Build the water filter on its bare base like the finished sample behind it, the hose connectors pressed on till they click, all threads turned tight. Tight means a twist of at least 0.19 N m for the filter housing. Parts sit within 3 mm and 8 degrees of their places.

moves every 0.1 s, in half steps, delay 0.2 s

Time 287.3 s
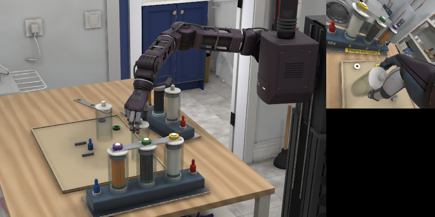C522 R487671648500600500461500408054t512505605i520571605m505572605r491534556l482533550e523618730

Rt501524497i499488499m500487498l501500498
Rt501524496i499487499r500500498
Rr500500498l500500498
Ri499488499r500500498l500500498
R504498499
Rr500500498l500501498
hold
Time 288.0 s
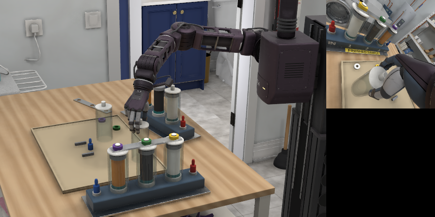C522 R487671648500600500461500408051t512507604i521571605m505571605r492534551l482533546e523618730

hold
R506480511500498500500i498488499r500501498l500501499e501482512
R507462527
R512442553500494500500
R518432574500492500500
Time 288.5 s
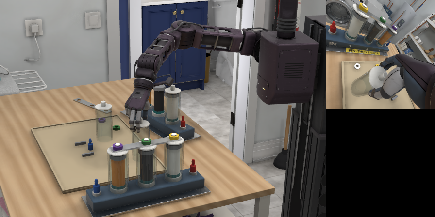C522 R488669650500600500461500408051t512508604i521571605m505571605r492534549l482534544e523617731

R520426590500490500500
R520426594500490500500t502524497r500501499
R520426594502490499500e521470592
R522426593502490499500e527468587
R522424593502490499500e531470582
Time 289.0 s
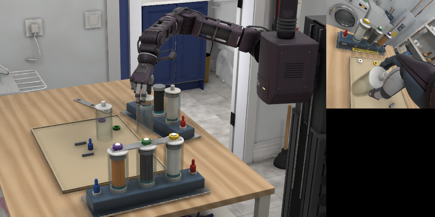C522 R492653669500600499468499405051t512507605i520571605m505571605r492535548l482535543e525609750

R523426595500490500500
R522426593500490500500
R520426594502490499500
R521436599502488499500
R522450603502488499500e538502569
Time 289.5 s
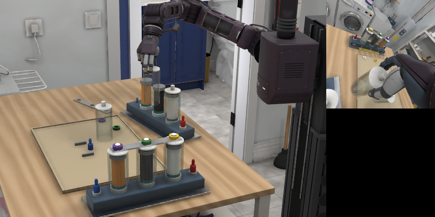C522 R496636692499600499475499403051t513507605i520571605m505571605r492536547l482535543e532603770

R524470607500488500500e544510572
R524490602502490499500e547510570
R520512580502492499500e542510556
R512522553502494499500e530512540
R508520524e516510521
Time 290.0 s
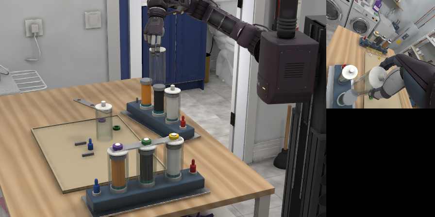C522 R501628717500600500484500401051t513507605i520571605m505571605r492536547l482535543e542604787

hold
hold
hold
hold
R502504499
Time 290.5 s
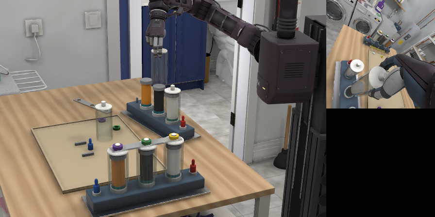C522 R502631722500600500486500401051t513507605i520571605m505571605r492536547l482535543e546606792

R500514497
R500528497
R503542498
R503560498
R503572498
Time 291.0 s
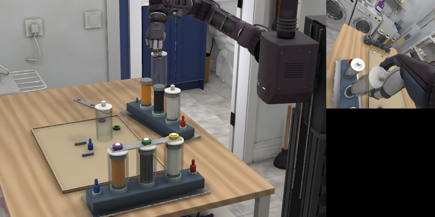C522 R502635722500600500486500401051t513507605i520571605m505571605r492536547l482535543e546607792

R502580499
R502580499e503528510
R503568498e504520509
R503550498
R502528499
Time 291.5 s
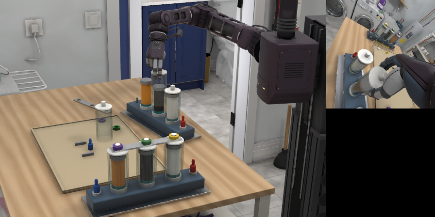C522 R502653722500600500486500401051t513507605i520571605m505571605r492536547l482535543e546614795

hold
hold
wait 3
R503500498
R503502498
R503506498
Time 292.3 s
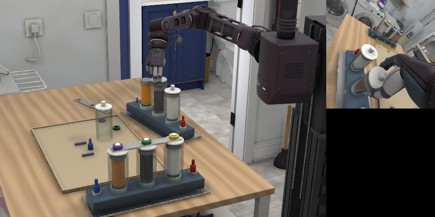C522 R502658722500600500486500401051t513507605i520571605m505571605r492536547l482535543e546617796

R500506497
R500506497
R500506497
R503506498
R503504498
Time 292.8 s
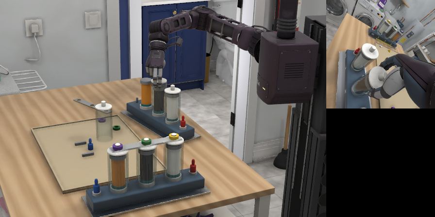C522 R502660722500600500486500401051t513507605i520571605m505571605r492536547l482535543e546617796

hold
hold
R502500499500516500500t501522497i498489499m501489498
R502500499500534500500t501520497i498490499m501490498
R502502499500554500500t502518498i498491500
R502502499500566500500t502517498m500491498
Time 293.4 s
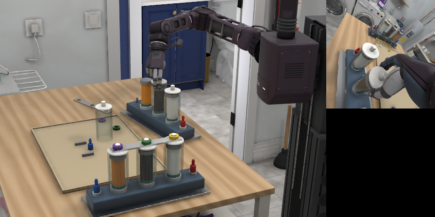C522 R502660722500600500483500401051t512507605i520571605m505571605r492536547l482535543e546617796

R502500499500574500500i499492500m500491499
R502500499500572500500t502516499e508476501
R502498499500548500500m500491499
R502494499500520500500
R502494499t502515499
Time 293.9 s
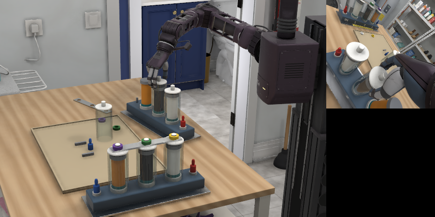C522 R502661722500600500436500423052t512507605i520571606m506572605r492536547l482535543e549614798

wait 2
Rt500508500i499496500m500496500
Rt499500500i500500501m500501500
Rt500498500i500502500m500502500
Rt500496500i500504500m500504500
Rt500492500i500508500m500508500r500500501l500500501
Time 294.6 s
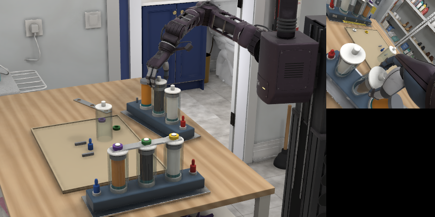C522 R502660722500600500429500429053t513506605i520572606m506572606r492536547l482535543e550613798

Ri500508500r500499504l500499503
Ri500504499r500499503
Rr500499505l501499505
R503498500500496500500m499500500r500499504
R504496502500486500500r500499504l500499503
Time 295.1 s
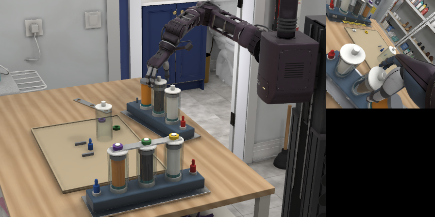C522 R502660722500600500429500429070t513498605i520581606m506581606r492535550l482534545e550612798

R506494505500478500500
R508494507500474500500l500500501
R502494516500478500500r500500501
R488496531
R482498543
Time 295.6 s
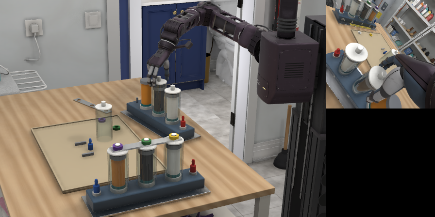C522 R503659723500600500438500421070t513497605i520580605m505581606r492534555l482533549e551613799

R484500549
R497500547i499493502
R511498542i499490503
R525498534i500489503
R536498525i502489503
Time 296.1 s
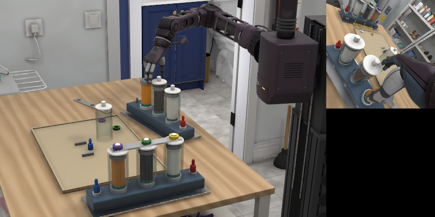C522 R500659732500600500443500418074t513497605i519587603m505581606r492534555l482533550e555616803

R545500514i502491501
R551500502
R552502486i503499500
R551500475i504502500
R545500464i502505500
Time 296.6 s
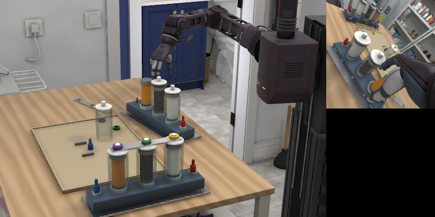C522 R507659739500600499442500418067t513497605i517574606m505581606r492534555l482533550e562619808

R537502455i500505499
R522502449i499504499m502507500e479480486
R505504449m503510499e470478480
R489504456m502512499
R477504462m501513499
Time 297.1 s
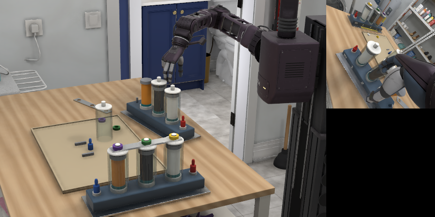C522 R517658731500600500442500418066t513497605i520579606m505573605r492534555l482533550e562618808

R466502471m499511499
R457500479
R452500493m498503500
R450500507m497500501
R453500520m497497501
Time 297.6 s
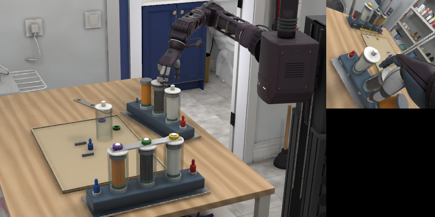C522 R512659723500600500443500418073t513497605i520580605m508587604r492534555l482533550e554615802

R457500532m497495501
R465500541m498494501
R479500546i498493501m500495500
R498500544i498491502
R513500540i499490502
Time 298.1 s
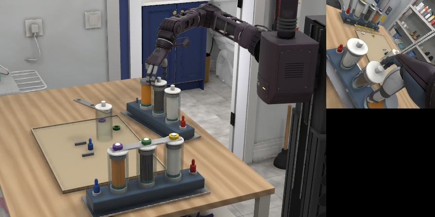C522 R501659728501600500443500418076t513498605i521587604m504584605r492534555l482533550e553616801

R525500534i501489502
R536500525i501490502
R544500515i502493501
R551500502
R552500486
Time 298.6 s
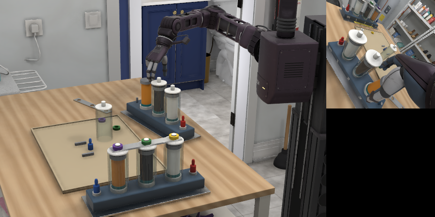C522 R503659738500600499442500419069t513498605i517578605m505581605r492534555l482533550e559619807

R551500475i503502500
R545500464i502505500
R537502455i501506500e491488494
R522502449i500504499m502507500e479480486
R506502451i499502499m502510500
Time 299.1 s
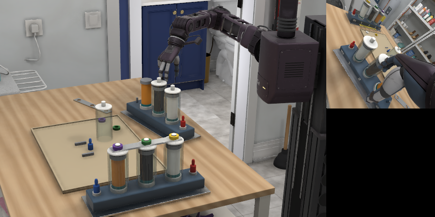C522 R514659736500600500442500419065t513497605i520576606m503575605r492534555l482533550e564620809

R489502456m502511501
R477504462m501512500
R467504469m499511500
R460502480m499509499
R452500493m498505500
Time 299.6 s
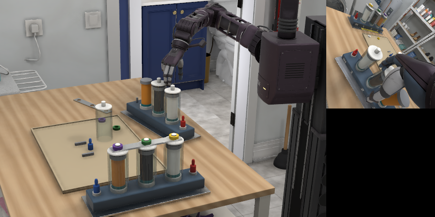C522 R516659725500600500443500418070t513497605i520580605m508579606r492534555l482533550e557616805

R448502507m497500500
R450500520m497497500
R455500531m497495500
R465500541m499495500
R479500546i498494502m500495501
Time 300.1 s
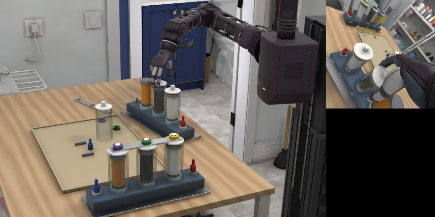C522 R505660724501600500443500418075t513497605i521583605m506587605r492534555l482533550e552615801

R496500545i499492502m501497500
R512500543i499491502
R525500537i500491502
R536500528i501491501
R546500515i502493501
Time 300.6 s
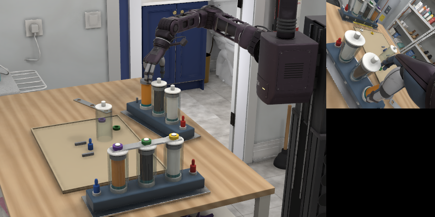C522 R500660735500600499442500418072t513498605i518584605m505581605r492534555l482533550e556618804

R551500502
R555500487i503499500
R553498473i502502500
R547500463i501505499e504492502
R538502454
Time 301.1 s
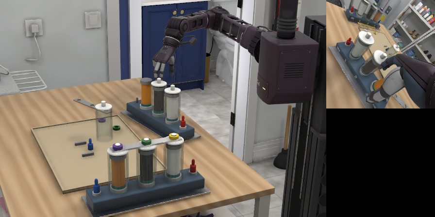C522 R510660738500600500442500418067t513497605i520575606m505580605r492534555l482533550e564621809

R523502451i499504500m502506501
R507502450i499502500m502508501
R490504453m501509501
R477504459m500510500
R466502468m499509499
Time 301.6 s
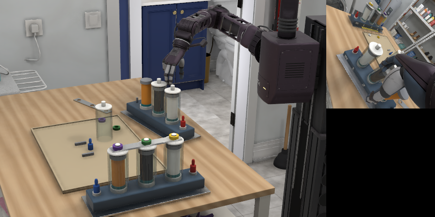C522 R518660729500600500442500418068t513497605i520580606m506575605r492534555l482533550e561618807

R457500479m498508499
R446506488500486500500
R435516493500460500500m497504499
R444516495498452501500m498499500
R469508495500468503500m499495500
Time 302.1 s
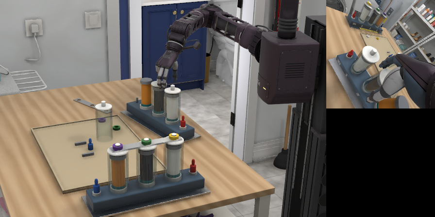C522 R510661722501600500445500416073t513497605i520580606m507586605r492534555l482533550e552616801

R492502496m500494501
R503498498
hold
Rt500504500i500496500m500495500
hold
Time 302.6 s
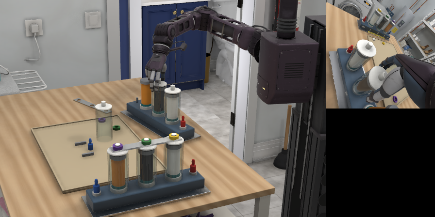C522 R502663722500600500465500406071t513497605i520580606m505581605r492534555l482533550e548618798

Ri500496500m500496500
R502498499500502500500t500503500i500496500m500495500
R502498499500508500500t500503500i500496500m500495500e504492502
R502500499500532500500t500503500i500496500m500495500e509486506
R502500499500556500500t500503500i500496500m500495500
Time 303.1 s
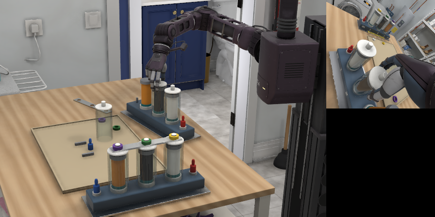C522 R502663722500600500464500407061t513502605i520576605m505576606r492534555l482533550e548618798

R503500498500568500500t500503500i500496500m500500499
R502498499500566500500t500503500i500501500
R502500499500562500500t500504500i500501500
R502498499500562500500i499497500m500496500
R500498497500562500500t501513499i499491499m500492499r500500498l500500498e485484484
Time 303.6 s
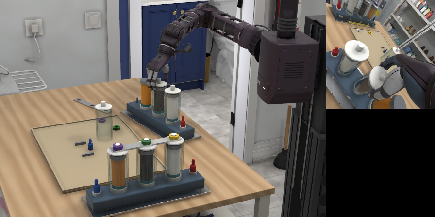C522 R502663722500600500430500428055t512505605i520572605m505573605r492534555l482533550e549614798

R500498497500562500500t502521497i499486499m500487498
R502500499500560500500t503523497i499486499m500487498r500500497l501500498
R502500499500558500500t506525496i498486499m499487498l501500498e477474465
R502500499500546500500t508525497i498486499m499486498r500500498
R502498499500534500500t510525496r500500498l500500498e488470474
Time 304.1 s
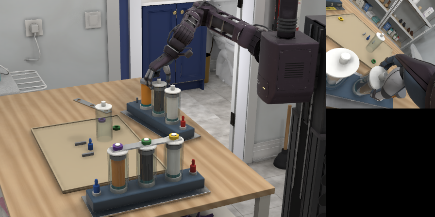C522 R502663722500600500404500471051t508508604i521571605m506571605r492534553l482533548e545611794

R503498500500526500500t512525496i497486498r500500498l500500498
R502500499500492500500e503508508
Rt512526496r500500498l500500498
hold
hold
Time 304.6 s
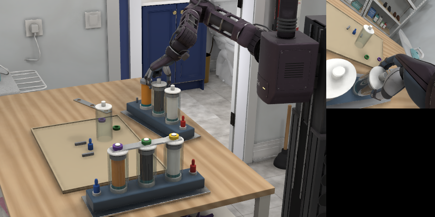C522 R502663722500600500400500493050t508507604i521570605m506571605r492533550l482533545e542607789

Rt509526496r500501498l500501499
Rt505513499i499493500m499494499r500500499
R503498498t501500500i501500500m501500500r500500501l500500501
R503496498t500498500i500502500m500502500l500499501e504486499
Rt501496500i500504500m500504500r500500501e505482496
R502484496t501493500i499508500m500507500r500500502l500500501
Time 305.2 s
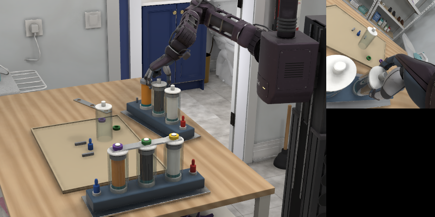C522 R502663722500600500401500487052t511506604i521571605m505571605r492534548l482534544e543608790

R502466496t501494500m500507500r500500503l500500502
R500450480500498500500t501497500i499504500m500504500e502466483
R497446450r499500503e491442454
R495454416500496500500r499501503l500500501e475438426
R493466393501494502500i500499500l500500501e464450407
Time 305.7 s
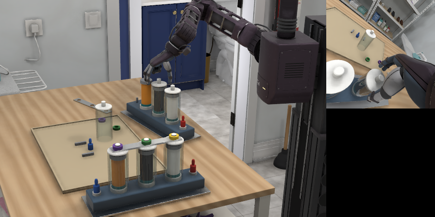C522 R502657721500600499401500488067t512499604i520579605m506579605r492533552l482533546e544603789

R492490389500494500500r500500502l500500501e459472401
R493520390500494500500l500500501
R494542395500494500500l501500501
R494552395500494500500l501500501
R492554396498494501500l500500501
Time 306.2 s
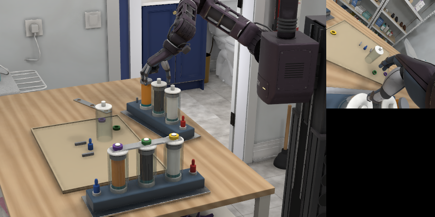C522 R500652698500600500401500484066t512500604i520578605m506579605r491534555l482533548e536593767

R494554398498494501500l500500502e472530401
R495554399e479532401
R495554396498496501500e482546402
R495554396498494501500e486558404
R494556398498494501500e492560406
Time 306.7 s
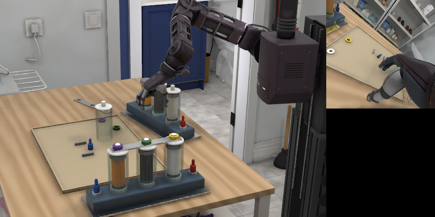C522 R498665673500600500402500479066t512500604i520578605m506579605r492534555l482533550e527600743

R494556398501494502500e501560404
R494554398500494503500e505576406
R495552399500494503500e511594417
R494552405498496501500e518608420
R493548420498496501500
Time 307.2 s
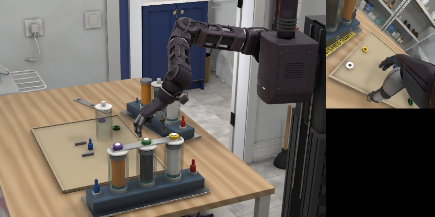C522 R496679648500600500403500475066t512500604i520578605m506579605r492534555l482533550e526615719

R494542442e526574448
R497528465500498503500e520552470
R500514487
R500502497
R501500502
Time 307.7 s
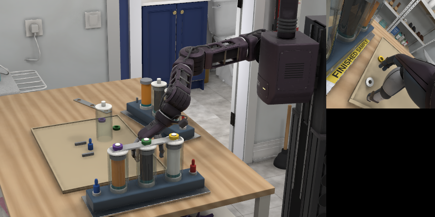C522 R495690630500600500404500472066t512500604i520578605m506579605r492534555l482533550e531635704

hold
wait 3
R500498500
hold
hold
hold
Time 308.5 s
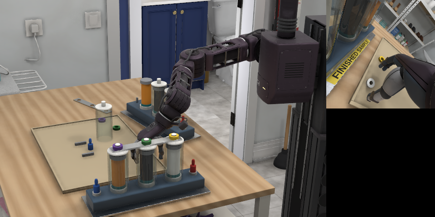C522 R495690630499600500404499472066t512500604i520578605m506579605r492534555l482533550e531636703

R506514501t500505500i500495500m500495500e501520502
R507528502e502532503
R507536502500500497500t500505500i500495500m500495500e504534502
R504532502t500505500i500495500m500495500
R503524500t500505500i500495500m500495500
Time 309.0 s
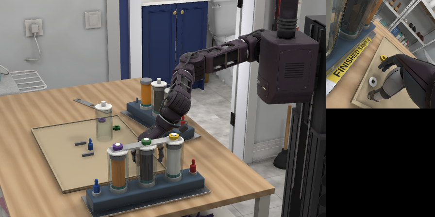C522 R495693631500600500404500472058t512504604i520574605m506575605r492534555l482533550e532639704

R503516500t500505500i500495500m500495500
R502508499t500504500i500495500m500495500
Rt500504500i500495500m500495500
Rt500504500i500495500m500495500
Rt500504500i500495500m500495500
